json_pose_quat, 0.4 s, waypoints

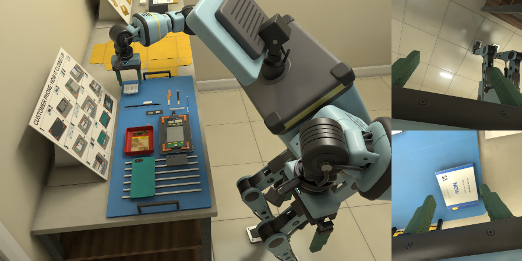R 540 -474 870, 0 0 -100, 98 -18 0, 70. L 279 425 1067, 0 0 -100, 0 -100 0, 110. Base. Camera 558 736 1662, -17 -72 -68, -96 27 -4
{"right": {"position": [0.540, -0.474, 0.870], "rotation": [0.000, -0.767, -0.641, 0.002], "gripper": 0.070}, "left": {"position": [0.279, 0.425, 1.067], "rotation": [0.000, -1.000, 0.000, 0.000], "gripper": 0.110}, "base": [0.000, 0.000, 0.000]}

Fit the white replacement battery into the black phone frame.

{"right": {"position": [0.540, -0.476, 0.870], "rotation": [-0.001, -0.768, -0.641, 0.002]}}
